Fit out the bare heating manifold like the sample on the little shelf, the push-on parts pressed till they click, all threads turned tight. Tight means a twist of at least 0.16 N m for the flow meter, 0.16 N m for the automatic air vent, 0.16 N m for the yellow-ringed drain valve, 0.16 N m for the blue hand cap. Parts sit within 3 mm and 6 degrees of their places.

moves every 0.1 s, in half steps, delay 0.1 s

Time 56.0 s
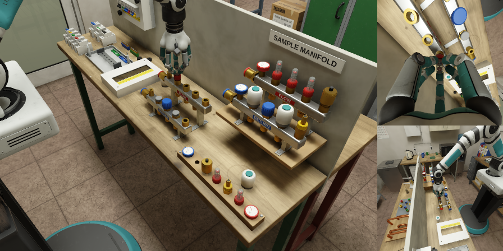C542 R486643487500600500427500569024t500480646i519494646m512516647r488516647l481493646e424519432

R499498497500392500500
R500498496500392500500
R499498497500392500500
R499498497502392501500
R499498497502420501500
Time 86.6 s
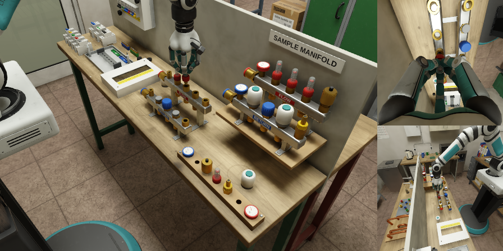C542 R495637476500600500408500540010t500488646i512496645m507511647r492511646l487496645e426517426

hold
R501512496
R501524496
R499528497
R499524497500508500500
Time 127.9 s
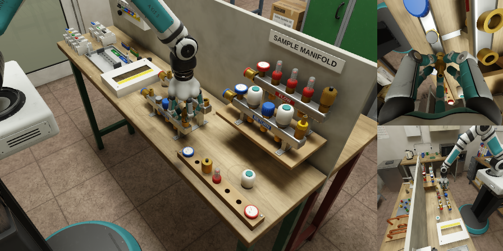C542 R494658440500600500587500450033t500475646i523492646m514520646r486520646l477492646e433517415

R499498497500392500500
R499498497500392500500
R498498499500392500500
R498498499500392500500
R499498497500392500500
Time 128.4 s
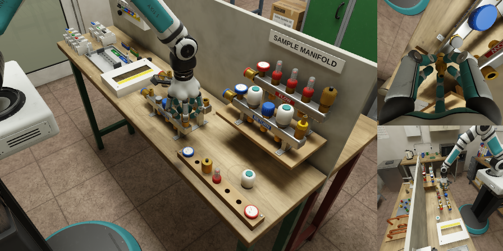C542 R494658440500600500589500545033t500475646i523492646m515520647r486520646l477492646e433517414

R499498497500392500500
R499498497500392500500
R500496500500392500500
R500496500500392500500
R499498497500392500500
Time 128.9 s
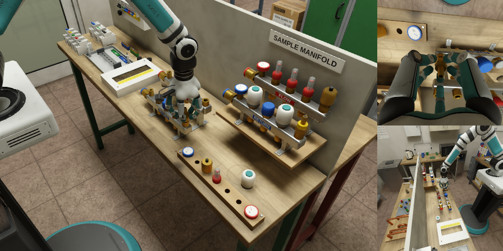C542 R494658440500600500511500599033t500475646i523492646m515520647r486520646l477492646e433517414

R499498497500392500500
R499498497500392500500
R498498499500390500500
R498498499501390498500
R499498497501392498500
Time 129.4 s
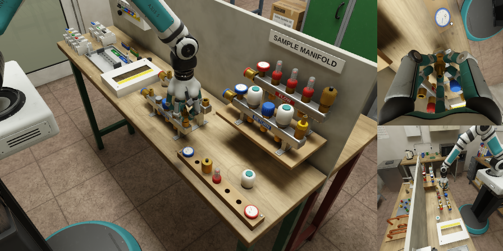C542 R494658440500600500422500563033t500475646i523492646m515520647r486520646l477492646e433517414

R499498497500392500500
R499498497500392500500
R500498500500420500500
R499498497500462500500
hold
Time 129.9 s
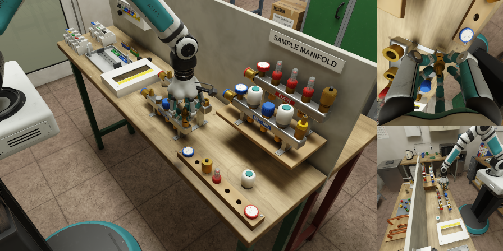C542 R494658440500600500401500483033t500475646i523492646m515520647r486520646l477492646e433517414

hold
Rt500499501
Rt500503501i497501501m497497500r502497501l503501501
R498498499500502500500t500504500i496501500m497496500r502497500l504502500
R498498499500504500500t500506500m497496500r503496500l504502500
R500498500500510500500t500506500i495502500m497495500r503495500l505502500
R499498497501546498500t500501499i498501499m499498499r501498499l502501499
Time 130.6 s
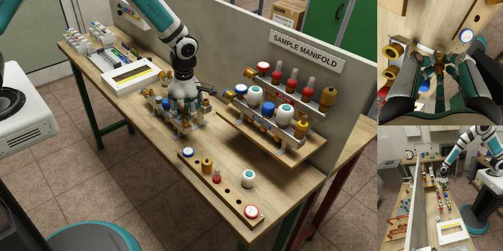C542 R494658440500600500401500483026t500479647i520493647m512517647r487517647l480493647e433517414

R499500497501584498500t500503497i495502497m497495496r504495496l507502496
R499500497500604500500t500506496i491503495m494493494r506491494l511502494
R501498498500608500500t500508496i489503494m492491494r507490493l514502492
R501496496500608500500t500508496i489504494m492491494r507489493l515502492
R500496496500608500500
